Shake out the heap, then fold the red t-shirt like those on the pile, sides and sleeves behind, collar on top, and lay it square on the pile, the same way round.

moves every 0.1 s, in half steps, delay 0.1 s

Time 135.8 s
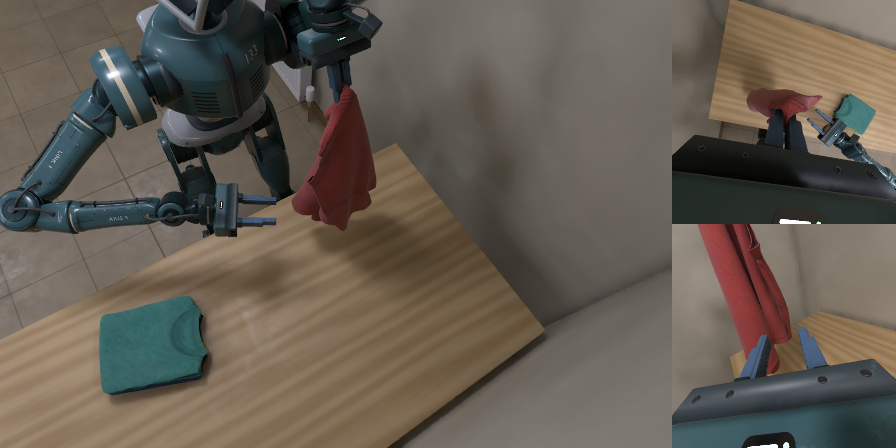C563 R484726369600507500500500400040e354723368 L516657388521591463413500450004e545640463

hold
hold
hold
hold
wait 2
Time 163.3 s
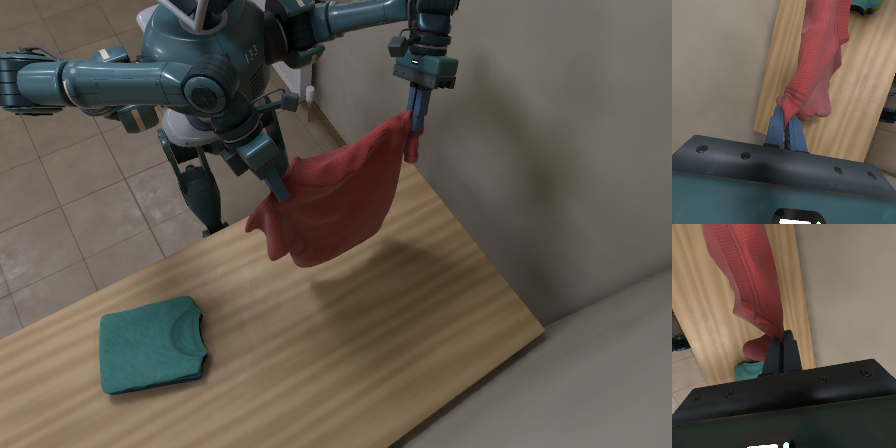C563 R489665345543584468543449425002e395639378 L548665380495581442456550574004e568667468

hold
hold
hold
hold
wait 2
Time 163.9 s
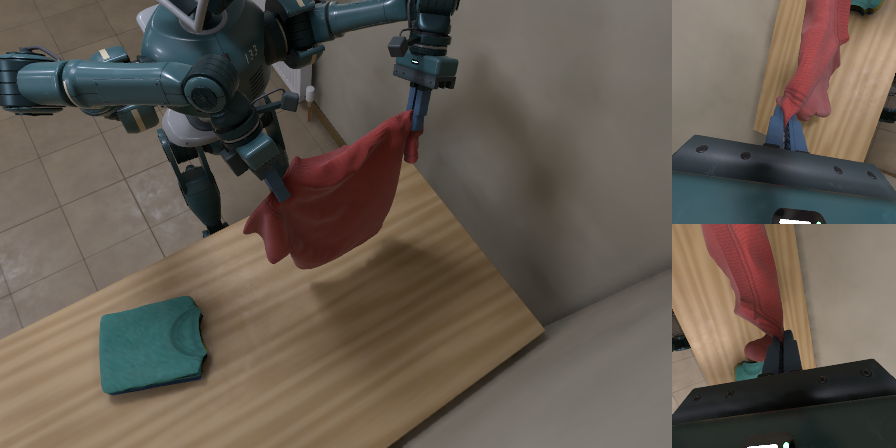C563 R489665345543584468543449425002e395639378 L548665380495581442456550575004e568667468

hold
hold
hold
hold
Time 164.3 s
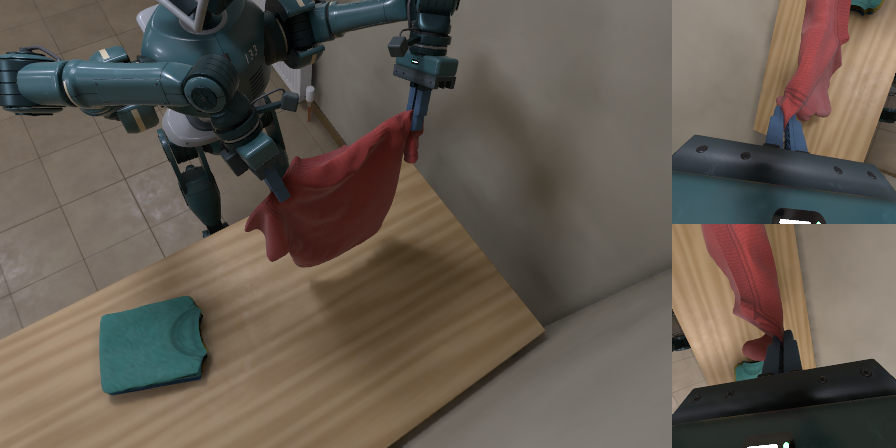C563 R489665345543584468543449425002e395639378 L548665380495581442456550574004e568667468

hold
hold
hold
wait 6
R501498502503502501500 L498506501500500504500
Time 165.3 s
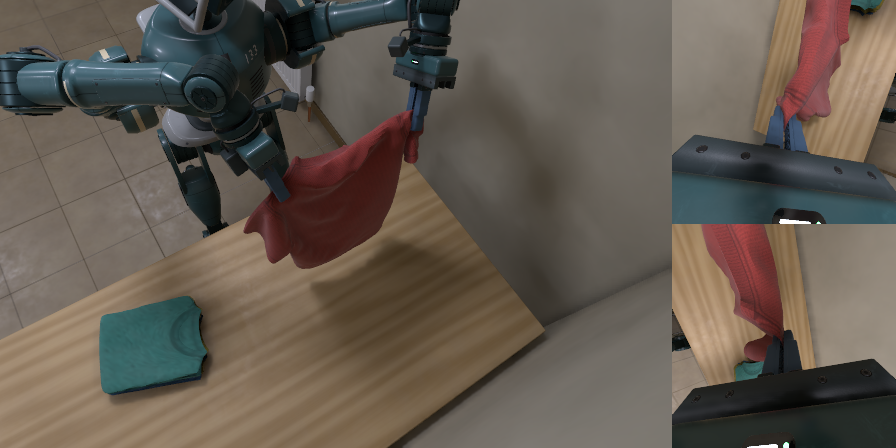C563 R489665345543584468543449425002e395639378 L548665380495581442456550574004e568667468

R502498503 L497510499503502510500
R504498507505504502500 L497518502504502516500
R505498509510506501500 L494526501504502523500
R504496511512506500500 L493532504504502528500
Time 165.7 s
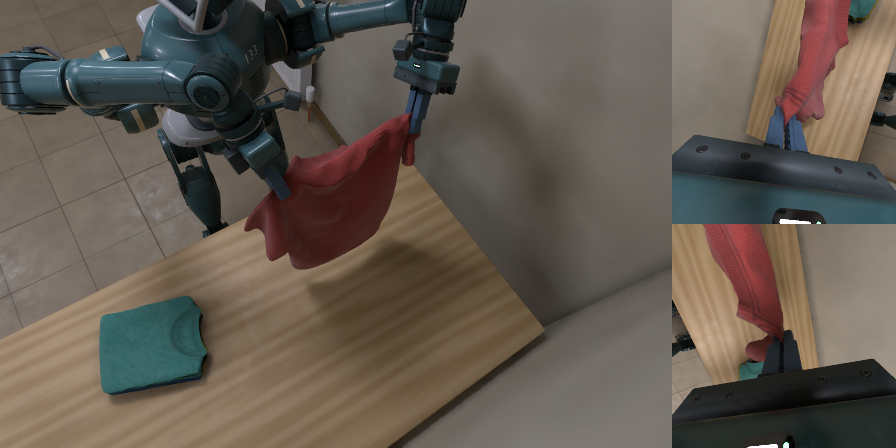C563 R490665346541586470542453423002e397638378 L547668380487582444453545576004e568668468

R505494513510506501500 L492536507506502531500
R504494516511506503500 L488538507507504533500
R505494518513506502500 L489540509506504531500
R505494518513506502500 L489542509506502531500
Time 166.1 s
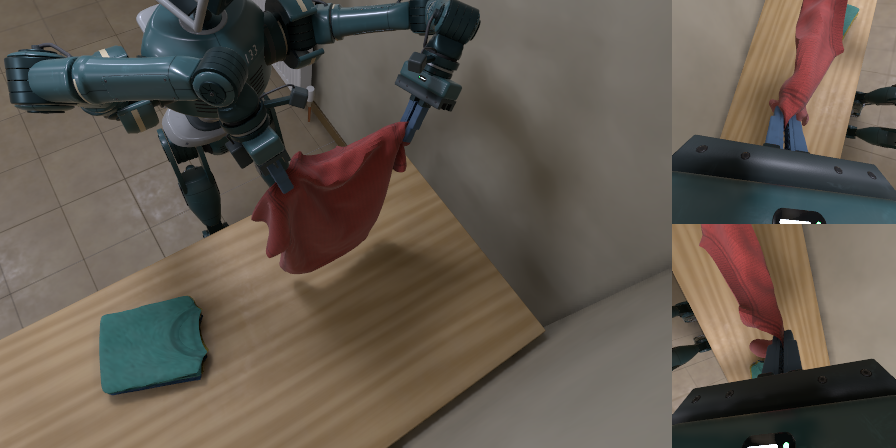C563 R491664349539589475539460417002e400638379 L545676381467579448446529579004e571675470

R504494519513508502500 L487544510507502533500
R504494519513508502500 L485544511507504533500
R504492519513506502500 L485546511506504531500e509532520
R502492520513508502500 L487546510506502531500
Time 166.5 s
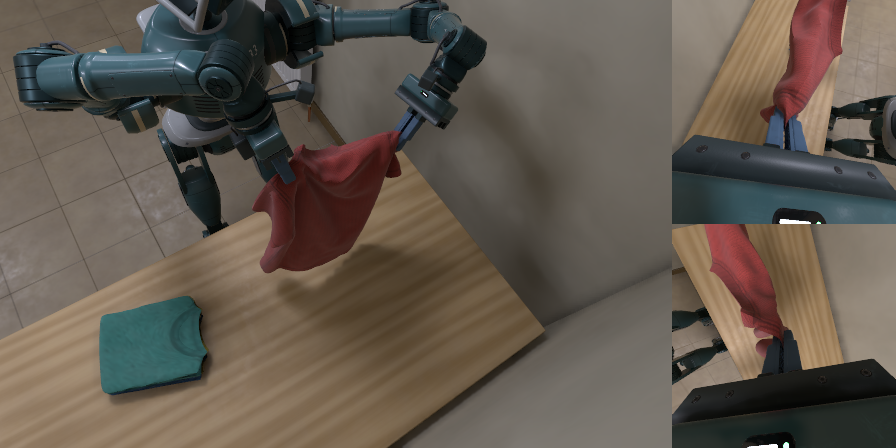C563 R492662353536591482535469412002e403638379 L542685383448571453443511581004e574683473

R503492521514510501500 L484546509503502530500
R503490521517514502500 L477548504492498527500
R502492524522518502500 L467550498484494525500
R503490526521520500500 L452552493481494524500
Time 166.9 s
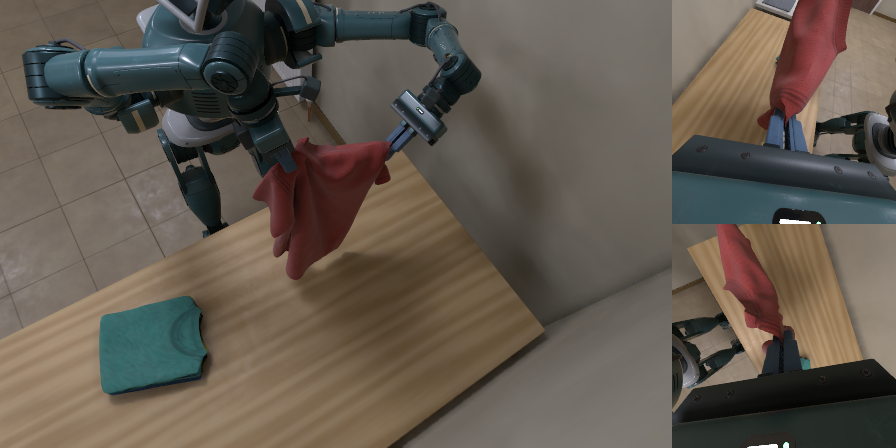C563 R492661357534593489529478407002e406637380 L539694385435560453442500581004e576691480

R500490525521520500500 L443554489481494524500
R499490523521518500500 L440550488483494523500
R501490522518516499500 L446544489484494520500
R501492518512512500500 L458534491487494514500
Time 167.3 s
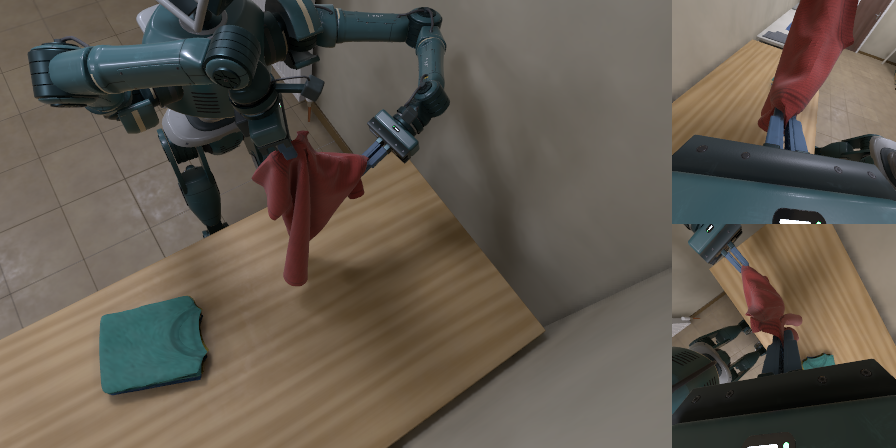C563 R493658363534594500513495401002e408637381 L525707383428539443438500578004e576700487

R501494513507508501500 L471526493492496509536
R499498507504506500500 L487514498
R500498500502506499500 L498508501
R499500498502504499500 L504504503
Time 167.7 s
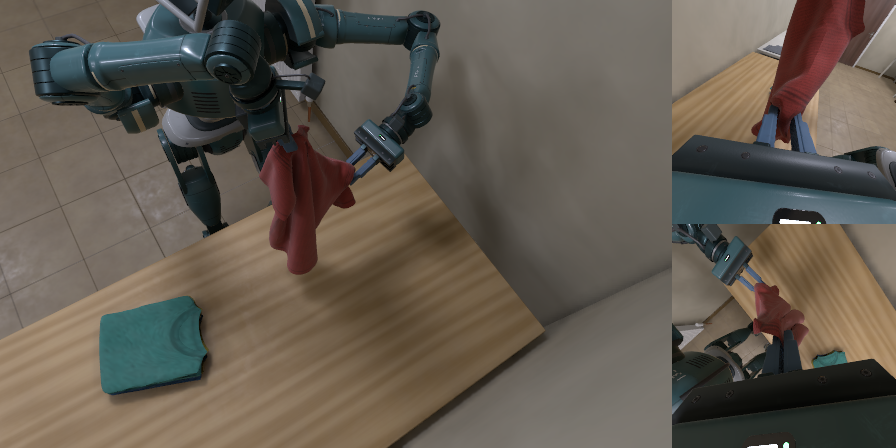C563 R493657365534594502507500400002e408637382 L520711382427531439436500577023e576704488

R500500500500504500500 L505504504
R500500500500506500500 L507504505500498500500
R500500500500510500500 L510504510499496503500
R498500501500514500500 L513506515497494504500
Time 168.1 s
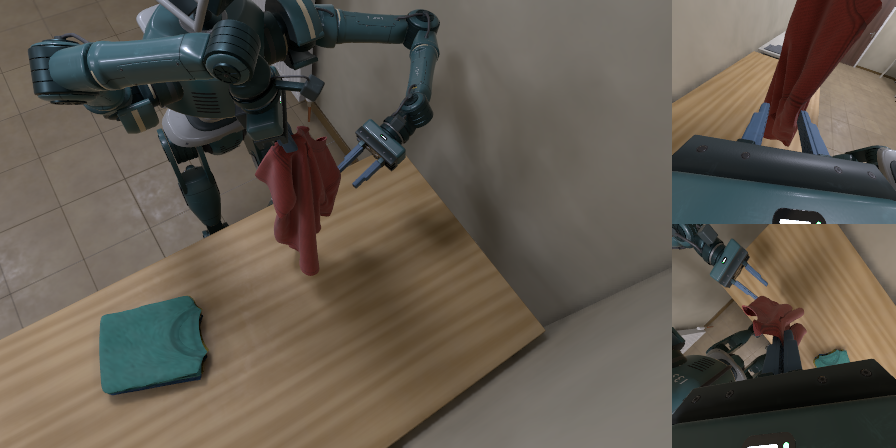C563 R493657365534594501503500400002e408636382 L522712383428531438435500576040e576704490

R498498501499516498500 L519508521495492503500
R500498500499520498500e491488517 L524508526493492504500
R500500500499524498500 L529508527494490506500
R500500500499526498500 L530510529494488506500
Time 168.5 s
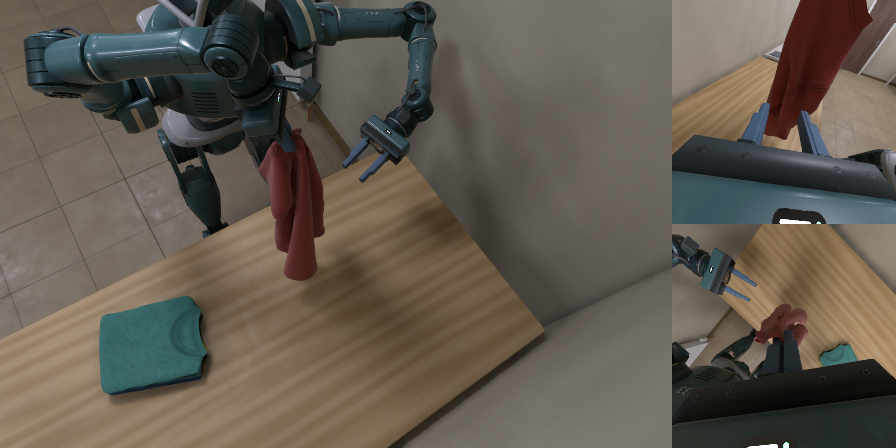C563 R493657365535594496490500401002e407635384 L526714387430526433431501572040e575705498

R498500501499524498500 L528510530492488507500
R498498501499524498500 L528510530492490507500
R498498501500524500500 L530510529494490506500
R498500501500526500500 L528508530494490506500
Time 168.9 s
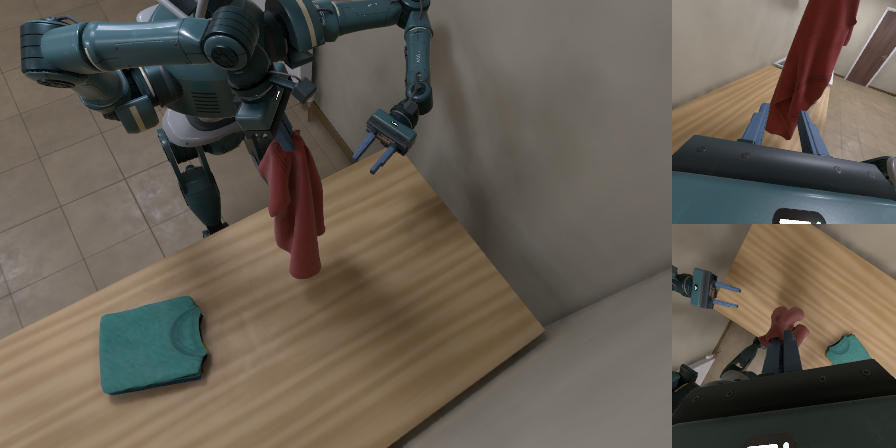C563 R492657366535593490472500404002e405632387 L533716394436519426425500566040e572703509

R498500501499526498500e497498504 L528508530494490506500
R498500501499522498500 L527508528493490504500
R500500500499518498500 L524508523493490504500
R500500500499514498500 L517506518496494505500
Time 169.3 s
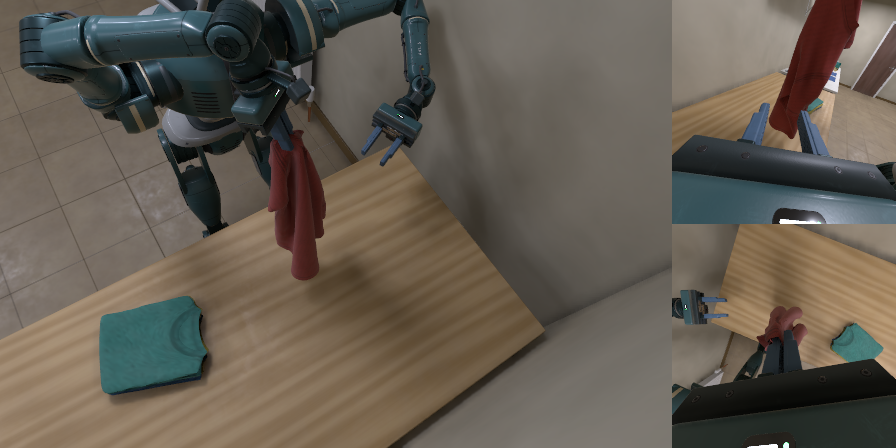C563 R492657366533593483455500411002e405632389 L539718400441513420420501560040e568700517

R498498501500510500500e501500497 L511504512499496503500
L506502506
R501500497500502500500
hold
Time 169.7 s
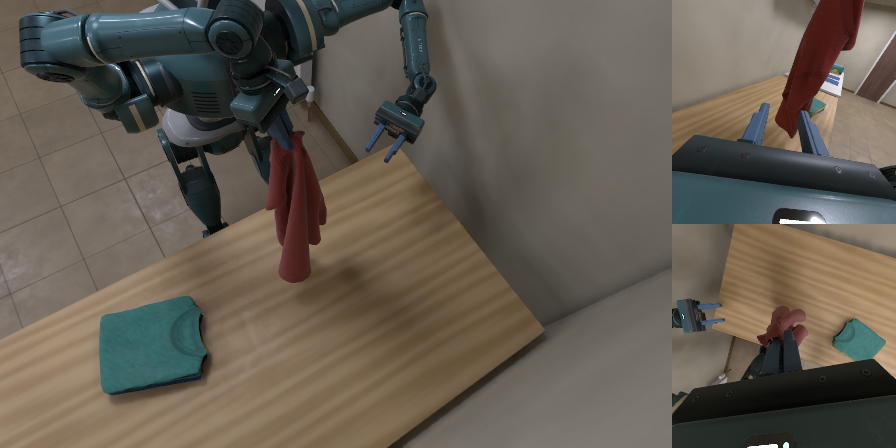C563 R492657366532593481450500413002e405631389 L541718402443511419418500557040e567698521

R501500502
hold
hold
hold
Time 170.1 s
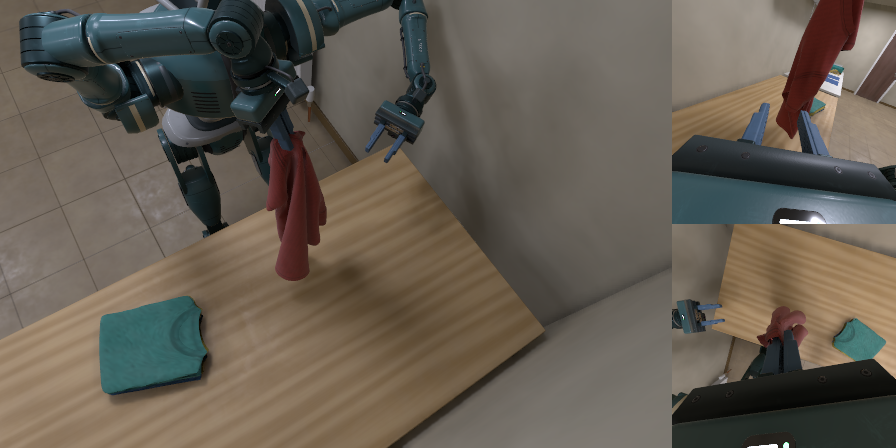C563 R492657366532593481450500414002e405631389 L541718402443511419418500558040e567698521

hold
hold
hold
hold
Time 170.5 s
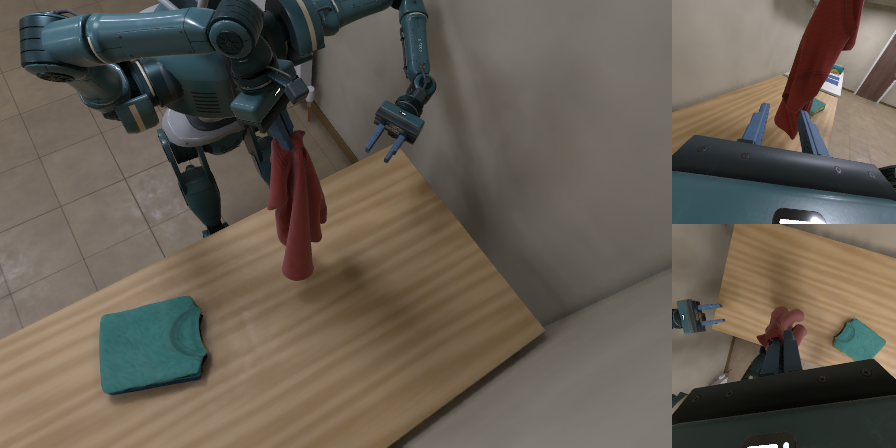C563 R492657366532593481450500414002e405631389 L541718402443511419418500558040e567698520

hold
hold
hold
hold
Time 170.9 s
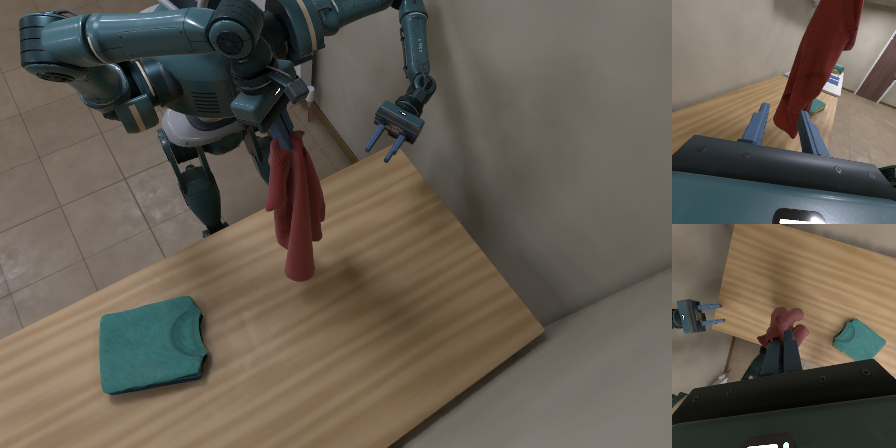C563 R492657366532593481450500414002e405631389 L541718402443511419418500558040e567698520

hold
hold
hold
hold
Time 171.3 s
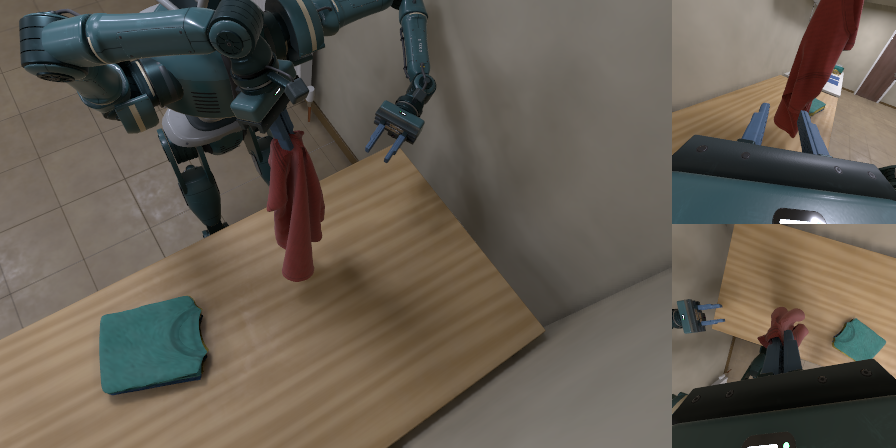C563 R492657366532593481450500414002e405631389 L541718402443511419418500558040e567698520

hold
hold
hold
hold
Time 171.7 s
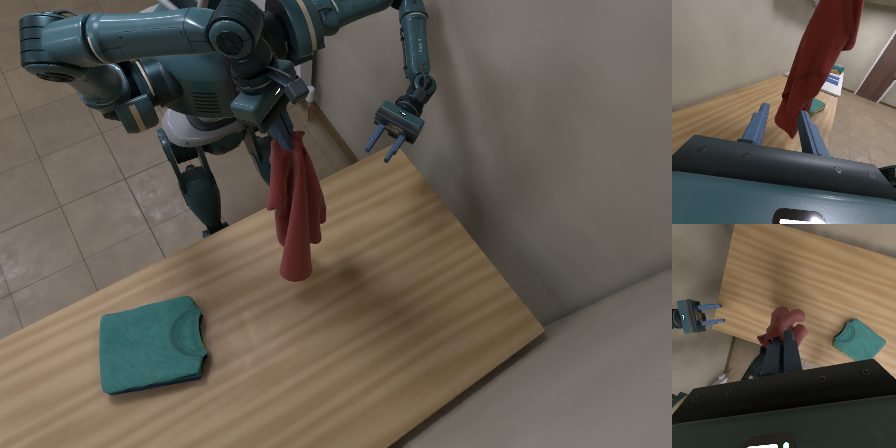C563 R492657366532593481450500414002e405631389 L541718402443511419418500558040e567698520

hold
hold
hold
hold
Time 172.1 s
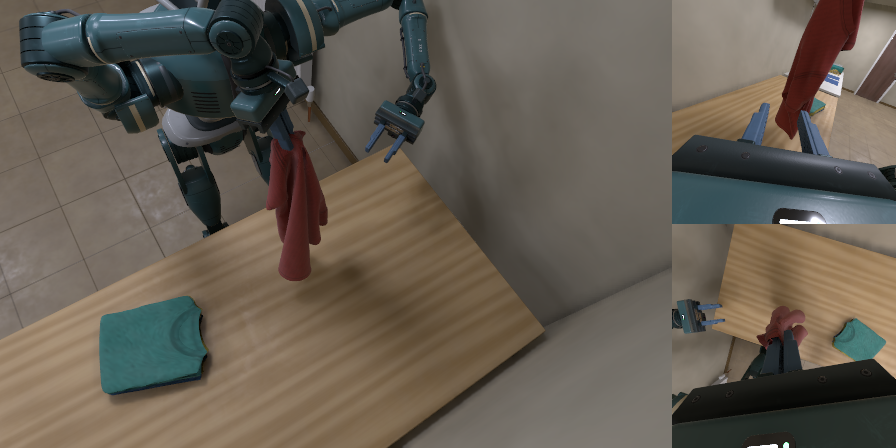C563 R492657366532593481450500414002e405631389 L541718402443511419418500558040e567698520

hold
R500500500500504500500
R500500500503510501500
R501500502504514503500 L500500500498500501500
R500502504504518503500
R500502504504524503500e514500504 L500502500500500500500
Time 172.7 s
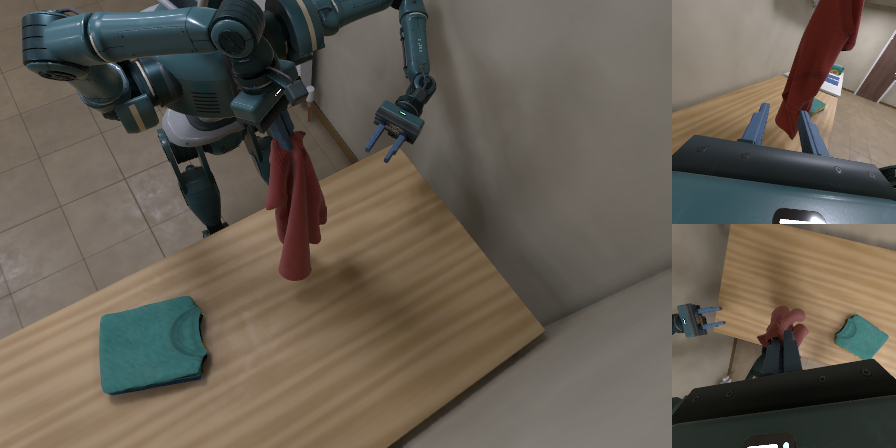C563 R492657366530593481444501417002e406631390 L541718402443511419418500558040e567698520

R499502503505526504500 L500500500
R501502502507526505500
R502502503506528503500
R500502504505528504500
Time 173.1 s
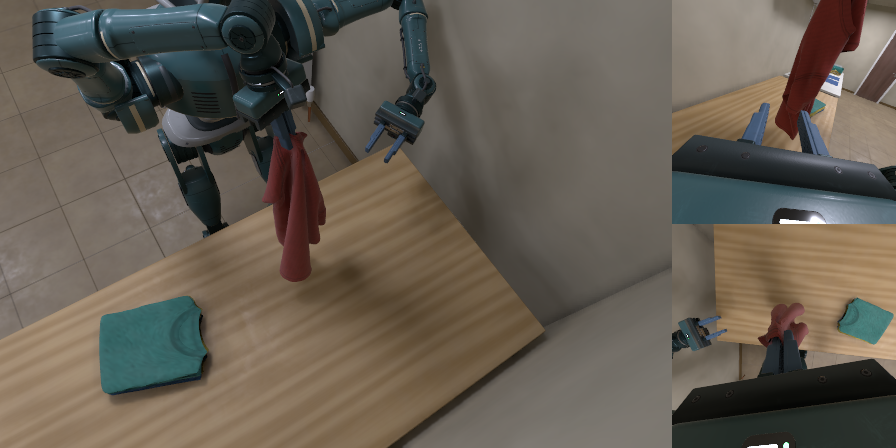C563 R492658367525595479432502427002e410631391 L541718402443511419418500558040e567698520

R500502504505526504500 L500500500
R500502504506528503500
R499502503506528503500
R499500503505528504500
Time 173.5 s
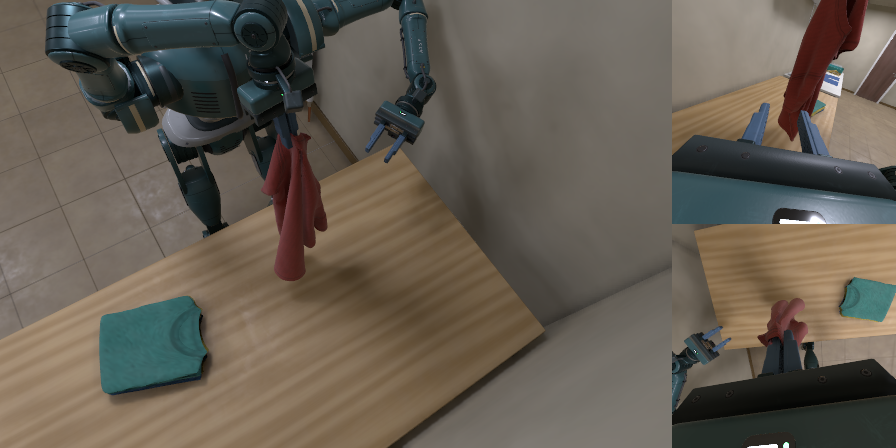C563 R492659368517596480417503445002e414630394 L541718402443511419418500558040e567698520

R500500504505526504500
R500502504506526503500
R499504503507528505500
R499502503506528506500
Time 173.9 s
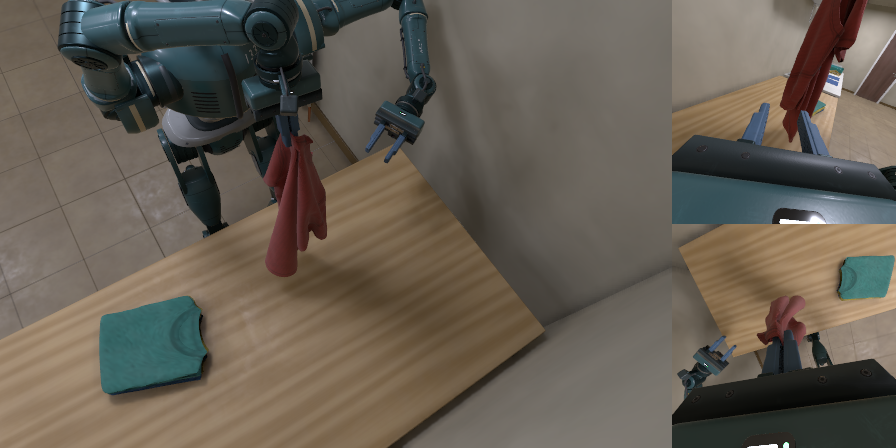C563 R492659368511598481407503462002e418631396 L541718402443511419418500558040e567698520

R500502504505526504500
R497502504506526503500
R497502504506528503500
R499502503507528501500
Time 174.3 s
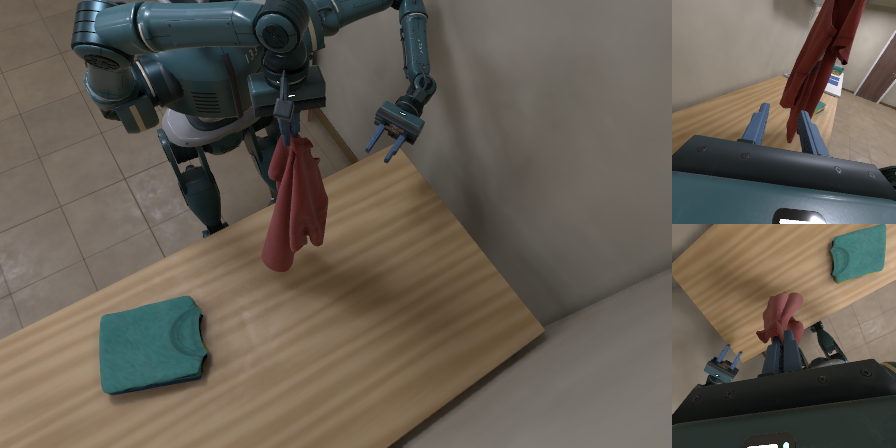C563 R492659369504599484402501482002e422631397 L541718402443511419418500558040e567698520

R500502504509526500500
R500502504511524496500
R500502504511524496500
R500500504511526496500
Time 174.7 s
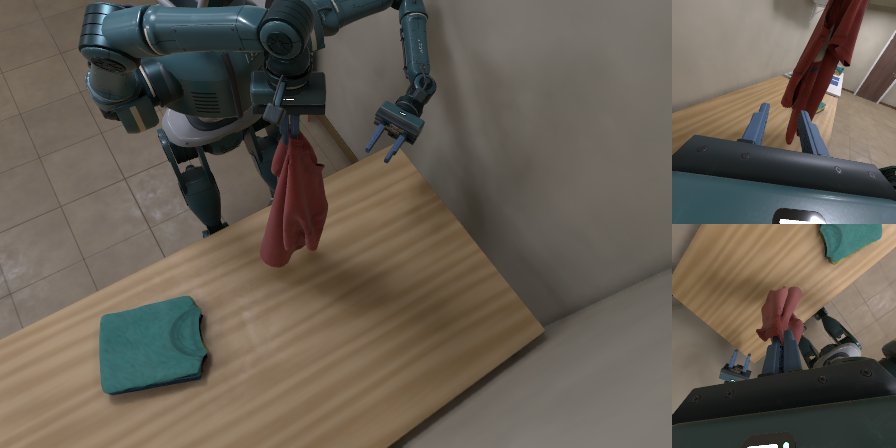C563 R492660370502600491400502502002e424632396 L541718402443511419418500558040e567698520

R501502506511526496500
R500502504513526495500e494506481
R500502504511524496500
R502500503511524496500
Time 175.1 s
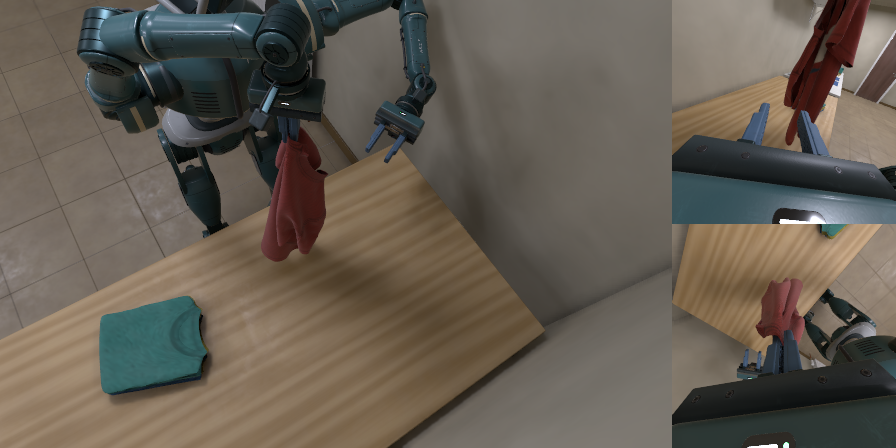C563 R492660371504600498402504519002e424633394 L541718402443511419418500558040e567698520

R502500503511526496500
R502500503510526494500
R500502504510526494500
R500502504513524495500
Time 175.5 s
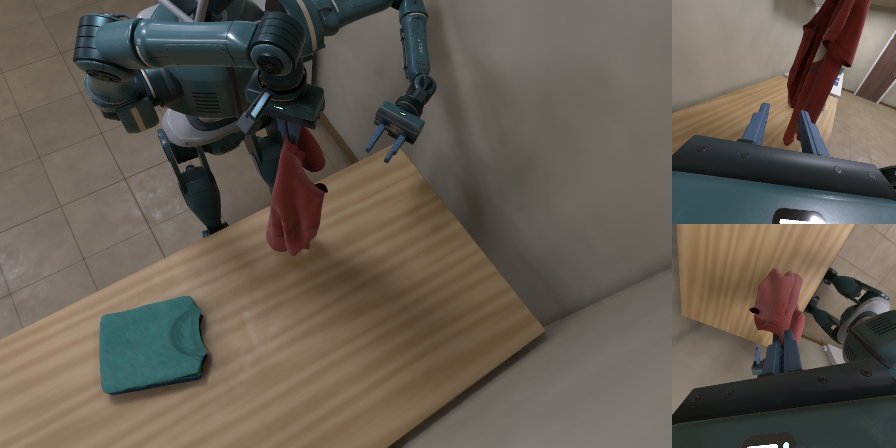C563 R493661372509599506408506540002e422634392 L541718402443511419418500558040e567698520

R502500503513524495500
R502502503511526496500e486504487
R500500504511526496500
R502500503511524496500e482504485
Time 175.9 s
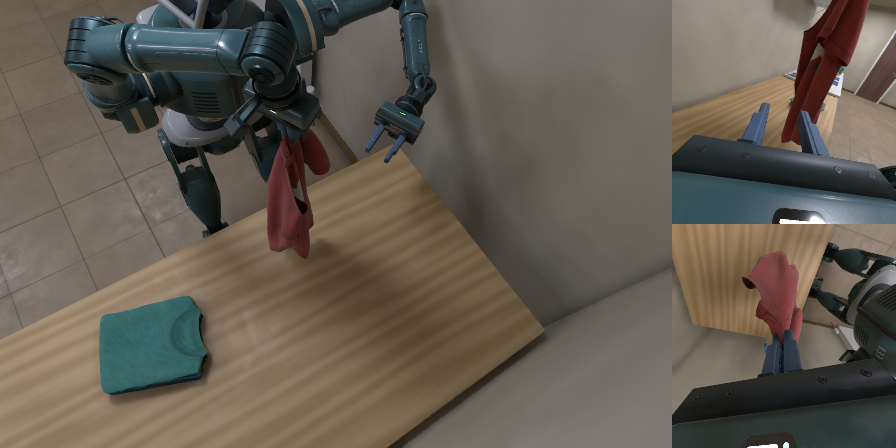C563 R493661373514598513418505557002e419634390 L541719402443511419418500558040e567698520

R502500503511524496500
R502500503511522496500
R501500502509520495500
R501500502507516496500
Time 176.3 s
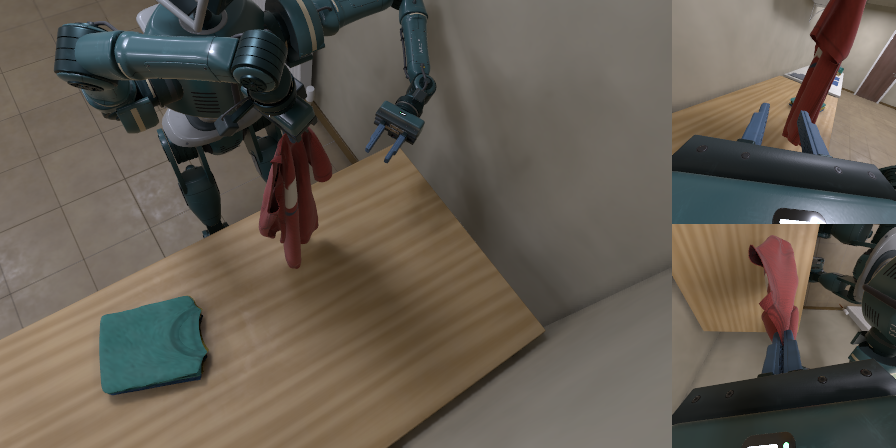C563 R493661373520596518429501571002e416634388 L541718402443511419418500558040e567698520

R501500502503510498500
R500500500502506499500e496504493
hold
hold
